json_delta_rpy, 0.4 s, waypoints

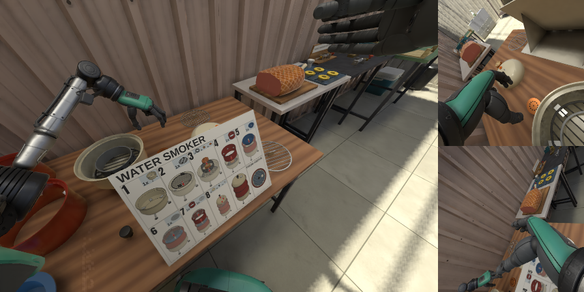R 489 -100 482, 39 91 -16, 89 -41 -18, 96, tips 15 -12 123, 21 106 124, 4 106 125, -13 107 122, -28 104 102. L 562 358 170, 2 -2 -100, -36 93 -3, 74, tips 15 -2 124, 23 -92 125, 6 -91 125, -10 -40 66, -21 -39 60. Base. Head 10 36. Camera 163 15 509, 69 14 -72, 16 -99 -3

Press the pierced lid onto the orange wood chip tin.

{"right": {"position": {"x": 0.3, "y": -0.1, "z": -0.2}}, "left": {"position": {"x": 2.3, "y": -0.2, "z": -119.0}, "rotation": {"roll": 1.4, "pitch": 0.9, "yaw": -11.4}, "thumb": {"thumb_x": 0.0, "thumb_y": 0.1, "thumb_z": 0.0}, "index": {"index_x": 0.1, "index_y": -0.7, "index_z": 0.0}, "middle": {"middle_x": 0.0, "middle_y": 0.2, "middle_z": 0.0}, "ring": {"ring_x": 0.0, "ring_y": -0.1, "ring_z": 0.0}, "little": {"little_x": 0.3, "little_y": 0.0, "little_z": -0.2}}}
